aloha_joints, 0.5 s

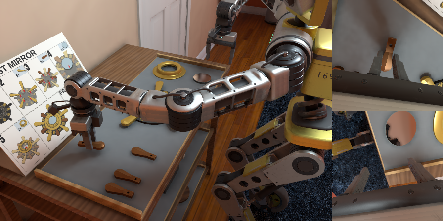R joints 108 52 -107 133 -84 81 -10, 315 -171 875, 0 0 -100, 100 -2 0, 90. L joints 78 50 -72 52 -101 92 16, 540 459 834, 0 0 -100, 28 -96 0, 23. Torso joints 318. Base. Camera 63 972 1457, 32 -73 -60, -91 -41 1
[1.362, 0.880, -1.252, 0.904, -1.770, 1.609, 0.281, 0.21, 1.891, 0.912, -1.871, 2.326, -1.462, 1.408, -0.178, 0.82, 0.318, 0.000, 0.000, 0.000]

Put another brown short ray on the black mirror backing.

[1.289, 1.025, -1.230, 1.582, -1.721, 1.670, 0.693, 0.00, 1.891, 0.912, -1.871, 2.326, -1.462, 1.408, -0.178, 0.82, 0.318, 0.000, 0.000, 0.000]
